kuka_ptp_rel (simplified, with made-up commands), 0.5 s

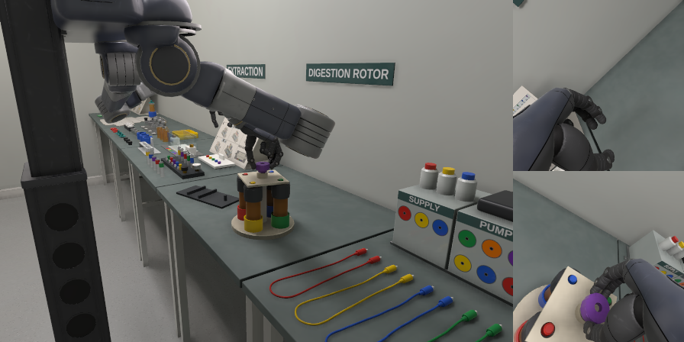R joints 10 64 -88 111 30 -113 103, 399 -5 972, -1 0 -100, 96 -29 0, 34, tips 13 22 124, 24 70 125, 6 72 125, -10 43 56, -22 42 51. L joints 86 64 -70 106 68 -77 2, 454 379 1032, 0 0 -100, -99 16 0, 36, tips 15 -21 124, 24 -72 126, 6 -73 125, -10 -40 66, -21 -39 60. Torso joints 627. Base. Camera -102 -842 1245, 48 83 -29, 87 -50 -1

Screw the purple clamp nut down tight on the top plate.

R: PTP_REL {A1 17.22, A2 5.74, A3 -7.91, A4 8.02, A5 4.66, A6 30.03, A7 -30.68}
R: GRIP(44.5)
R: SET_thumb({thumb_x 0.0, thumb_y -4.9, thumb_z 0.4})
R: SET_index({index_x 0.3, index_y 6.4, index_z 0.2})
R: SET_middle({middle_x 0.0, middle_y 4.6, middle_z 0.3})
R: SET_ring({ring_x 0.1, ring_y -1.7, ring_z 4.5})
R: SET_little({little_x -0.1, little_y -1.2, little_z 4.2})
L: PTP_REL {A1 0.06, A2 -0.13, A3 -0.11, A4 -0.07, A5 -0.07, A6 0.11, A7 -0.13}
L: GRIP(36.5)
SET_torso({t1 0.9})
